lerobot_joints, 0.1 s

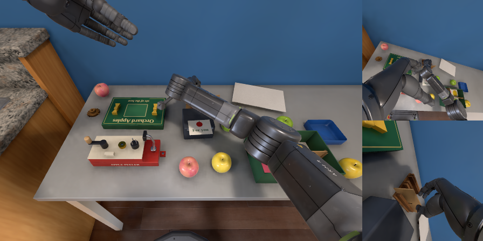R joints 69 2 -70 58 7 -79 26, 669 -71 84, 20 -61 -76, 96 27 3, 25, tips 15 26 124, 24 67 126, 7 67 125, -10 40 66, -21 39 60. L joints 91 42 -39 114 85 -95 111, 433 98 450, 3 -81 -59, -89 -28 35, 96, tips 15 12 123, 21 -106 124, 4 -106 125, -13 -107 122, -28 -104 102. Torso joints 284. Base. Head 0 46. Camera 97 2 572, 66 0 -75, 0 -100 0
{"right_j1.pos": 68.9, "right_j2.pos": 2.1, "right_j3.pos": -69.7, "right_j4.pos": 58.0, "right_j5.pos": 7.3, "right_j6.pos": -79.2, "right_j7.pos": 25.9, "right_grip.pos": 27, "right_thumb_x.pos": 14.9, "right_thumb_y.pos": 26.5, "right_thumb_z.pos": 124.4, "right_index_x.pos": 24.1, "right_index_y.pos": 66.8, "right_index_z.pos": 125.7, "right_middle_x.pos": 6.5, "right_middle_y.pos": 67.0, "right_middle_z.pos": 125.5, "right_ring_x.pos": -9.7, "right_ring_y.pos": 39.9, "right_ring_z.pos": 66.0, "right_little_x.pos": -21.1, "right_little_y.pos": 39.0, "right_little_z.pos": 59.7, "left_j1.pos": 91.0, "left_j2.pos": 42.1, "left_j3.pos": -39.0, "left_j4.pos": 113.6, "left_j5.pos": 85.3, "left_j6.pos": -95.2, "left_j7.pos": 111.5, "left_grip.pos": 100, "left_thumb_x.pos": 15.0, "left_thumb_y.pos": 12.0, "left_thumb_z.pos": 123.1, "left_index_x.pos": 21.1, "left_index_y.pos": -105.6, "left_index_z.pos": 124.2, "left_middle_x.pos": 4.0, "left_middle_y.pos": -106.2, "left_middle_z.pos": 125.3, "left_ring_x.pos": -12.6, "left_ring_y.pos": -106.9, "left_ring_z.pos": 121.5, "left_little_x.pos": -28.1, "left_little_y.pos": -104.4, "left_little_z.pos": 102.2, "t1.pos": 283.9, "forward.pos": 0.0, "left.pos": 0.0, "turn_left.pos": 0.0, "pan.pos": -0.1, "tilt.pos": 45.7}

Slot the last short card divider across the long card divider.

{"right_j1.pos": 67.8, "right_j2.pos": 1.8, "right_j3.pos": -70.9, "right_j4.pos": 56.5, "right_j5.pos": 6.3, "right_j6.pos": -77.2, "right_j7.pos": 27.7, "right_grip.pos": 18, "right_thumb_x.pos": 14.9, "right_thumb_y.pos": 30.9, "right_thumb_z.pos": 124.4, "right_index_x.pos": 24.1, "right_index_y.pos": 60.9, "right_index_z.pos": 125.7, "right_middle_x.pos": 6.5, "right_middle_y.pos": 62.2, "right_middle_z.pos": 125.4, "right_ring_x.pos": -9.8, "right_ring_y.pos": 39.9, "right_ring_z.pos": 65.9, "right_little_x.pos": -20.9, "right_little_y.pos": 38.9, "right_little_z.pos": 59.7, "left_j1.pos": 91.1, "left_j2.pos": 42.1, "left_j3.pos": -39.0, "left_j4.pos": 113.6, "left_j5.pos": 85.3, "left_j6.pos": -95.3, "left_j7.pos": 111.5, "left_grip.pos": 100, "left_thumb_x.pos": 15.0, "left_thumb_y.pos": 12.0, "left_thumb_z.pos": 123.1, "left_index_x.pos": 21.1, "left_index_y.pos": -105.6, "left_index_z.pos": 124.2, "left_middle_x.pos": 4.0, "left_middle_y.pos": -106.2, "left_middle_z.pos": 125.3, "left_ring_x.pos": -12.6, "left_ring_y.pos": -106.9, "left_ring_z.pos": 121.5, "left_little_x.pos": -28.1, "left_little_y.pos": -104.4, "left_little_z.pos": 102.2, "t1.pos": 283.7, "forward.pos": 0.1, "left.pos": -0.2, "turn_left.pos": 0.0, "pan.pos": -0.1, "tilt.pos": 45.8}
